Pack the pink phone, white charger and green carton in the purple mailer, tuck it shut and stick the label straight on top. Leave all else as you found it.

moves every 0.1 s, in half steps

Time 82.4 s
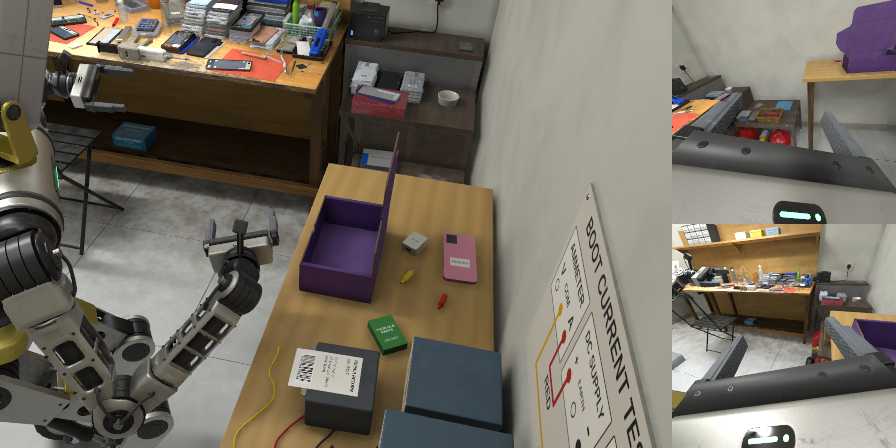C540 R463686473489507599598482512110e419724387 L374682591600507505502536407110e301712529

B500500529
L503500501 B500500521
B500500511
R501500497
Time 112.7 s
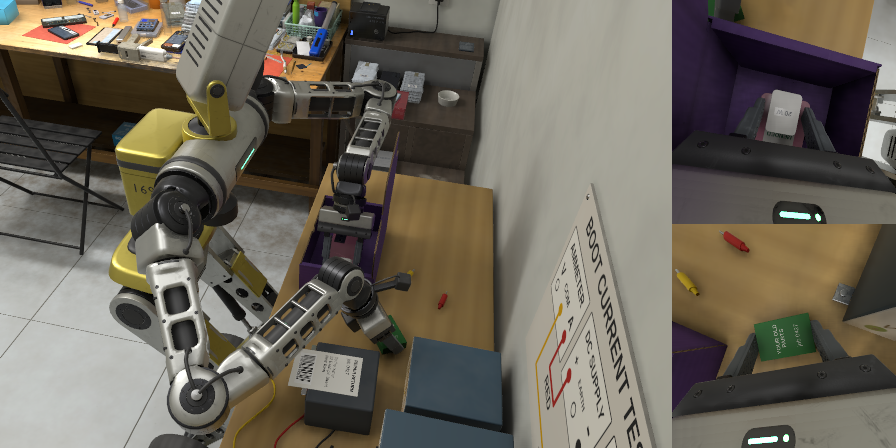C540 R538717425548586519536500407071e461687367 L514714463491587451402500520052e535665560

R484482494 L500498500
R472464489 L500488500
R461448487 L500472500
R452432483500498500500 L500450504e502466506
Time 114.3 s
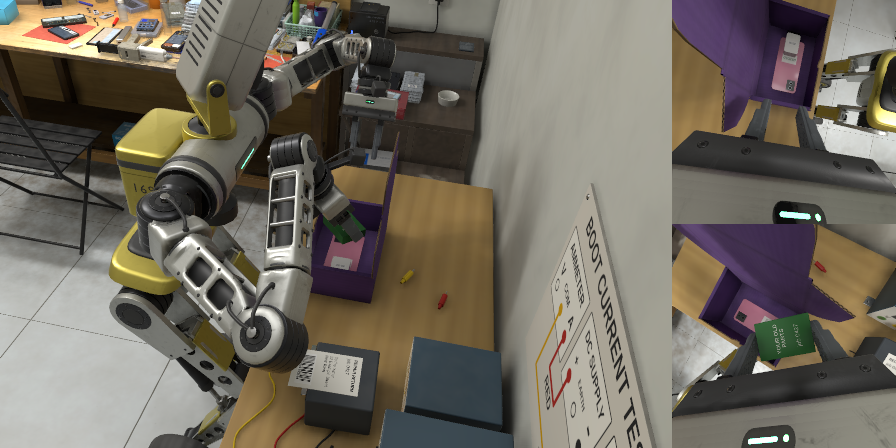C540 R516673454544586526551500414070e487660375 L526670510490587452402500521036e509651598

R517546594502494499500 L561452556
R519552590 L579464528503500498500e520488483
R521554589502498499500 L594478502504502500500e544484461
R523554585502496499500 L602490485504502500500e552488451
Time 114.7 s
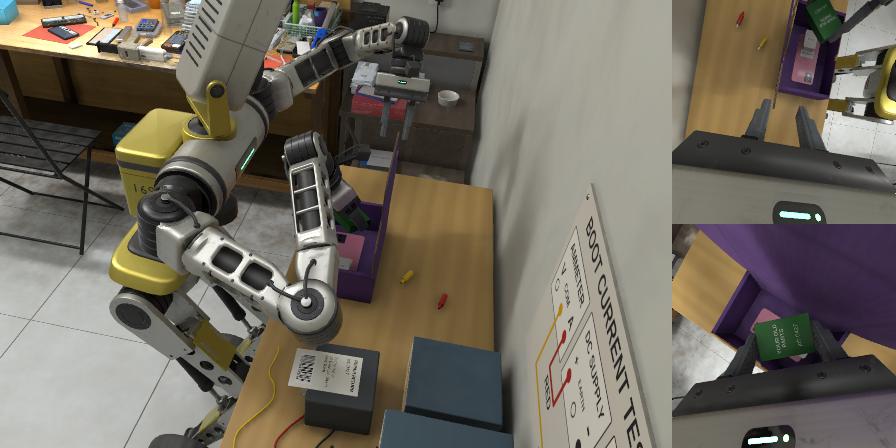C540 R520684474543586528554500416070e500664391 L544663515489588454403500522036e513649595

R524552579 L604498481e554486443
R522542562 L605496479503500498500
R517528541 L605494479503500498500
R507514519 L604496477503500498500
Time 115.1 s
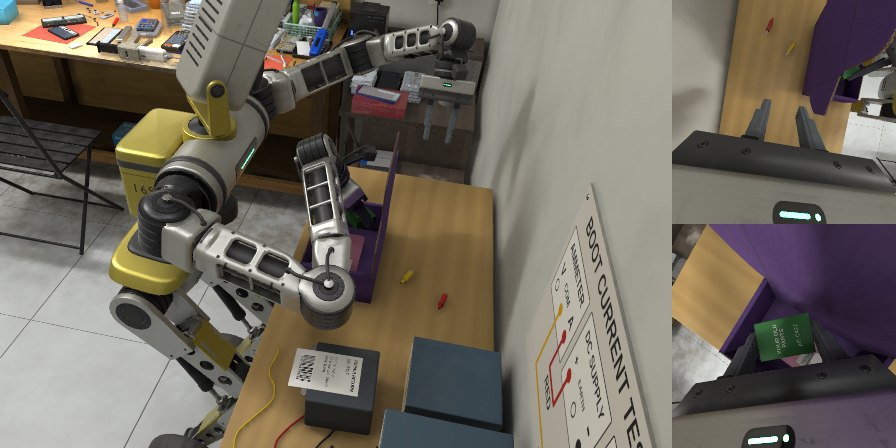C540 R524693486543586528555500416070e506668402 L566661511489589456403500523036e524646581

R502504506 L599500477503500498500
R502500499500498500500 L578502481503500498500
L553504486503500498500
L528504492
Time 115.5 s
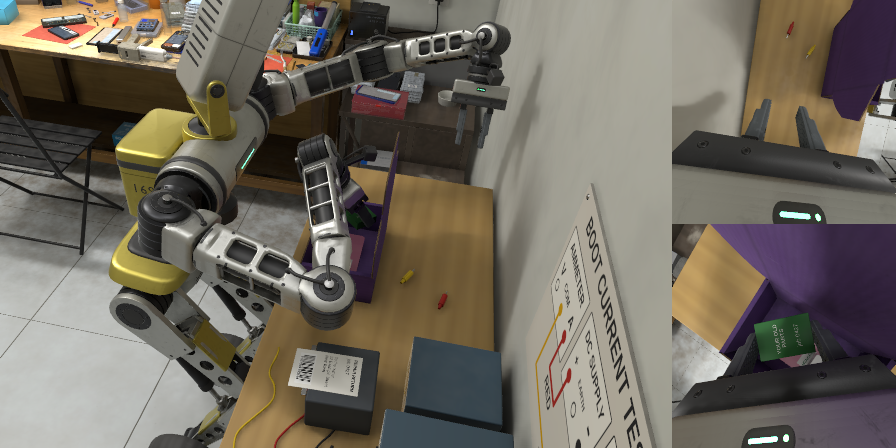C540 R524693487543586528555500417070e506668403 L581661507489590457403500524036e531643567

hold
hold
hold
R500510500
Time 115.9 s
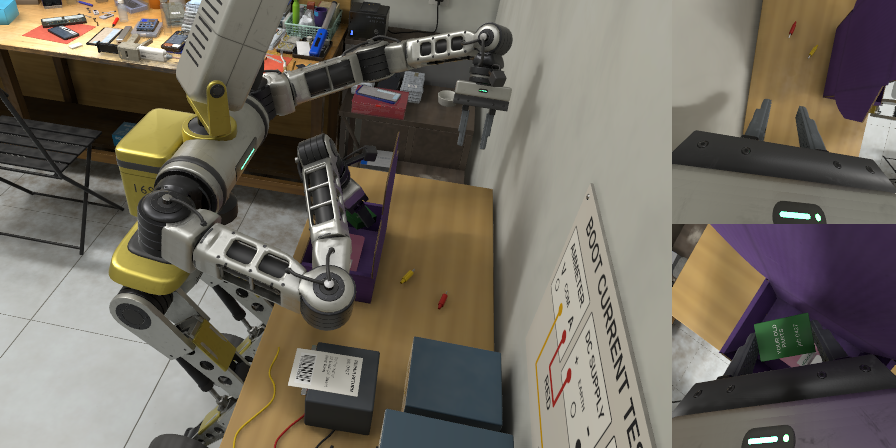C540 R524693487543586528555500417070e506668403 L581662507490590457403500524036e532642566

R500524500
R500540500
R500554500
R498560501
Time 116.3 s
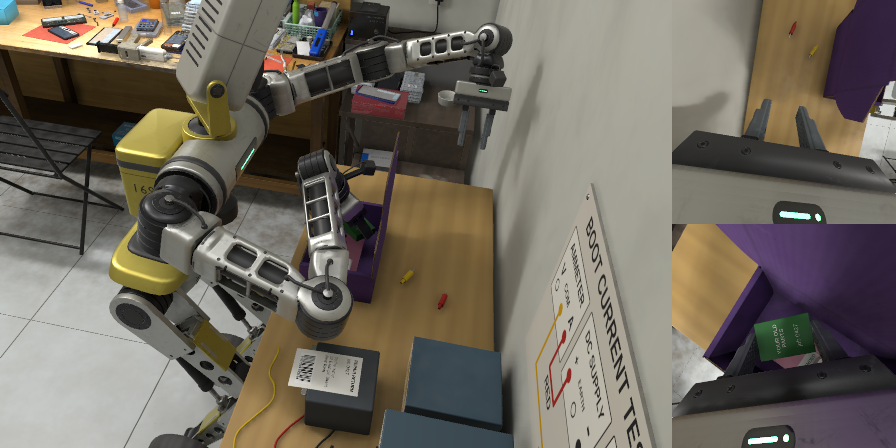C540 R524703487543586528555500417070e505673402 L581662507490590457403500523036e532643566

R498558501
R500548500
R500538500
R499524498
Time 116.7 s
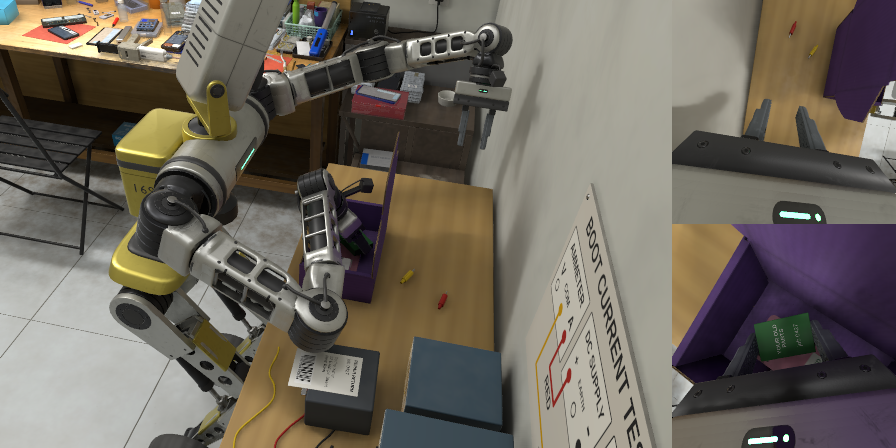C540 R524713487543586528555500417070e503679400 L581662507490590457403500523036e532643566

R500514500500500500519
R500506500
hold
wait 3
R500498500
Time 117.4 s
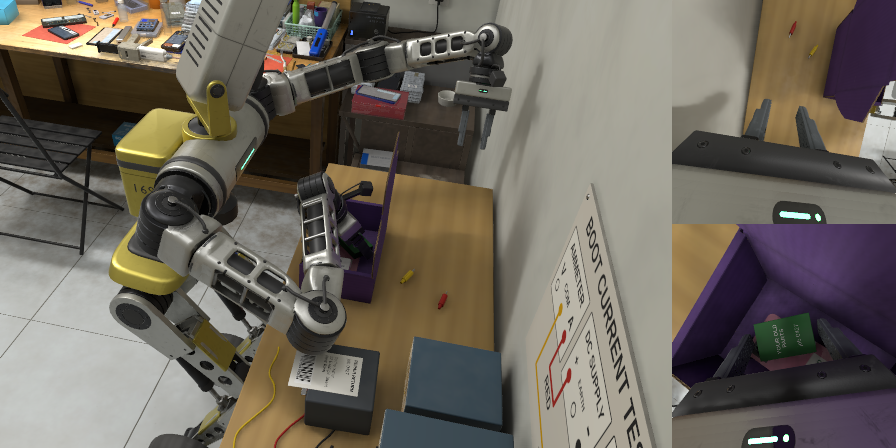C540 R524714487543586528555500417089e502680400 L581662507490590457403500523036e532643566

R500488500
R500474500
R499452498
R496434493
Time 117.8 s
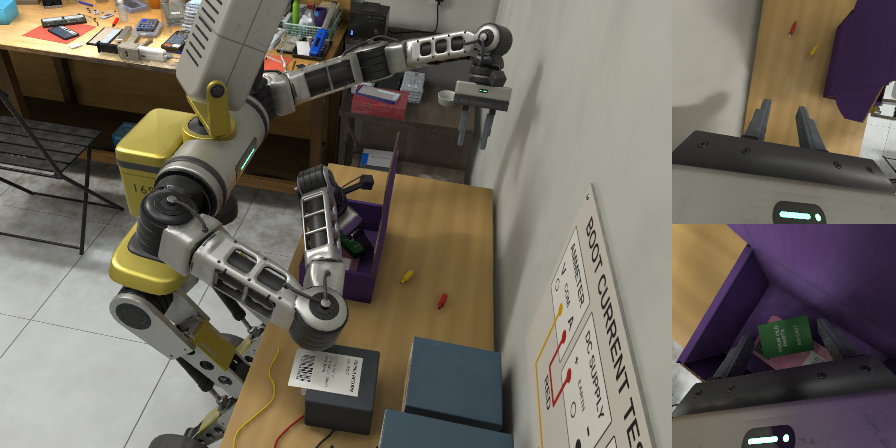C540 R524708486543586528555500417089e503677401 L581662507490590457403500523036e532643566

R488426477500498500500
R481426458500496500500
R474430441498492501500 L500500500
R472434430498492501500
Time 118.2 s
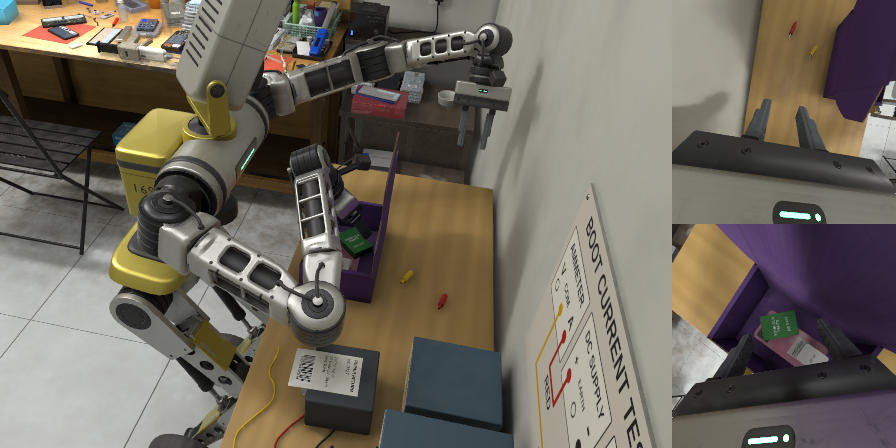C540 R520692478542586530558500419089e502669394 L581662507490590457403500523036e532643566

R476438425498490501500
R478440424498490501500
R479440421499488503500
R482440419499486503460
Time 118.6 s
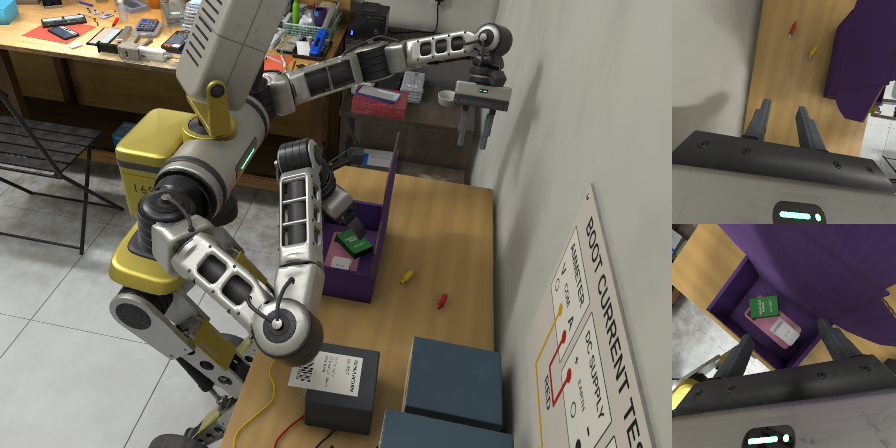C540 R514678461539586532564500424089e491663379 L582662507490590457403500523036e532643566

R488442420497482502460
R494446423497478502460
R516454428497474502480
R541468434497472502500
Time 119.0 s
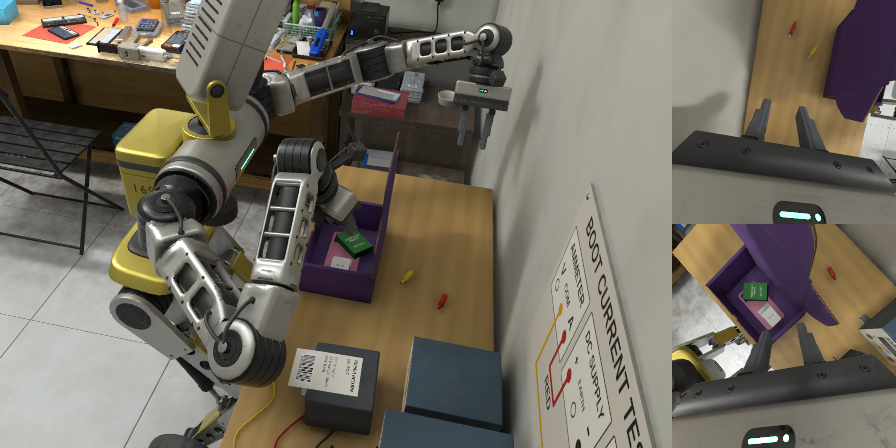C540 R514666444532587537576499435036e478660369 L581662507490590457403500523036e532643566

R564482441498474504500
R579492445498476504500e508500505
R584498449497478502500e510486505
R587500450497478499500e519484512
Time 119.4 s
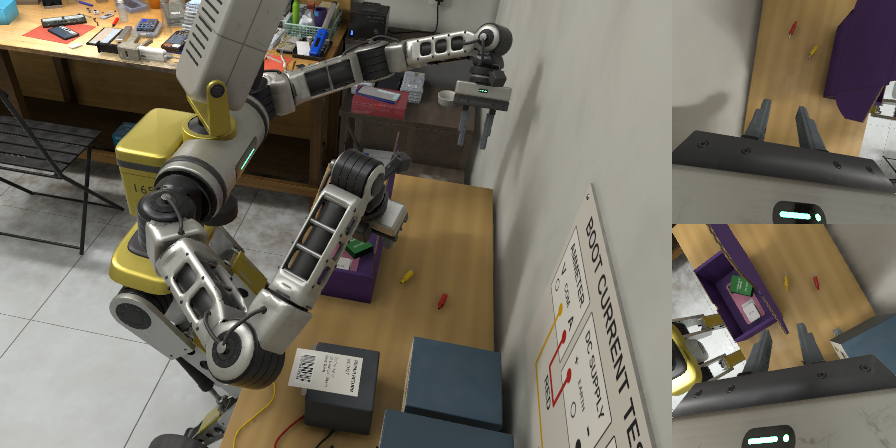C540 R530663432523589541587500451036e479660369 L582662507490590457403500523036e532643566

R589502453497478499500e528482518
R590502455497476499500e535472525 Le500500500
R590498455496476500500e539458532
R584494457496480500500e543454539
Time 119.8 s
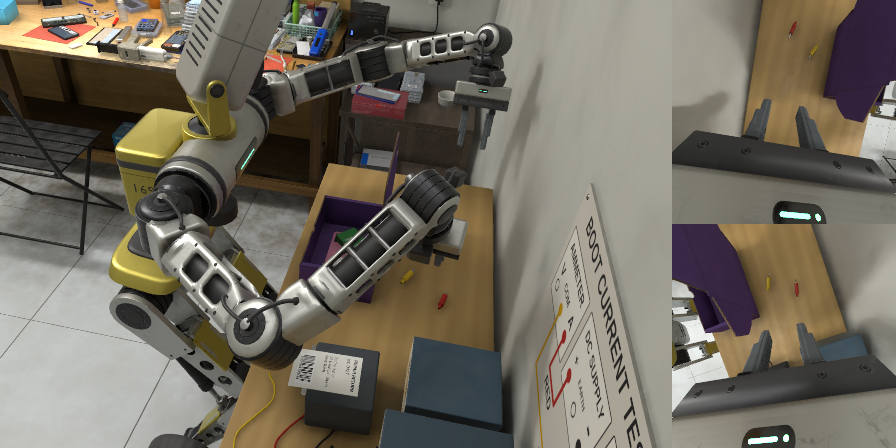C540 R549663421514589543595500468036e486654375 L581662507490590458403500523036e532643566

R564494467497486499500
R544496477497490499500
R523498488
hold
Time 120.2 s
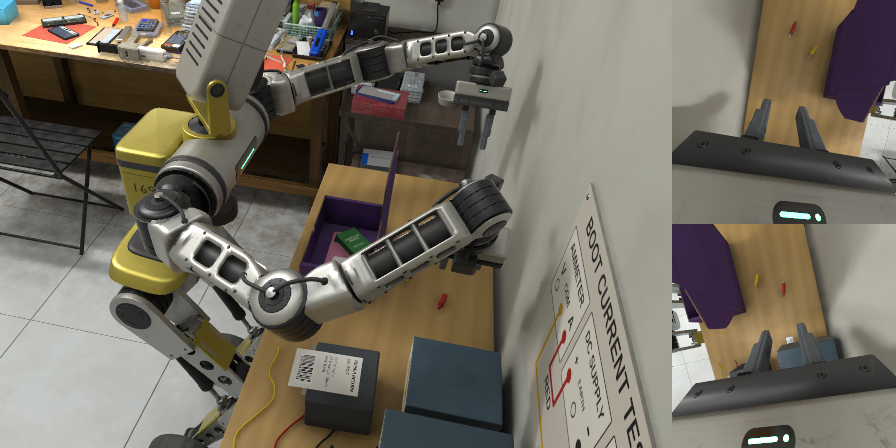C540 R559662416510590543597501477036e493649381 L582662507490590457403500523036e532643566

hold
R502500499500500500500 B499500500
B492500501
B480500503
